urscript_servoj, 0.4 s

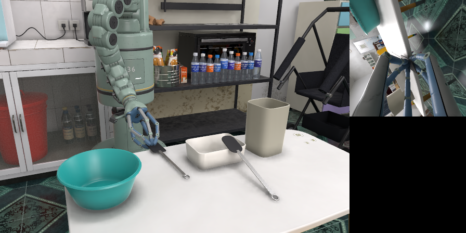R joints 3 32 23 28 -50 -27 -129, 562 -50 545, 87 11 -48, -26 93 -27, 8, tips 0 -8 188, 13 -4 191, 9 13 192, -5 6 192, 1 0 188. Torso joints 6. Camera 1454 -336 972, -87 37 -33, 39 92 1
servoj([0.0513, 0.5614, 0.4023, 0.4952, -0.8778, -0.4773, -2.2443])
rq_move(243)
set_thumb([0.000, -0.008, 0.188])
set_index([0.013, -0.004, 0.191])
set_middle([0.009, 0.013, 0.192])
set_ring([-0.005, 0.006, 0.192])
set_little([0.001, 0.000, 0.188])
set_torso([0.006])

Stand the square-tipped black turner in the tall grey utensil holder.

servoj([0.0587, 0.5553, 0.4063, 0.4986, -0.8817, -0.4709, -2.2608])
rq_move(156)
set_thumb([0.000, 0.028, 0.166])
set_index([-0.042, 0.014, 0.150])
set_middle([-0.026, -0.036, 0.150])
set_ring([0.031, -0.042, 0.148])
set_little([0.048, 0.015, 0.150])
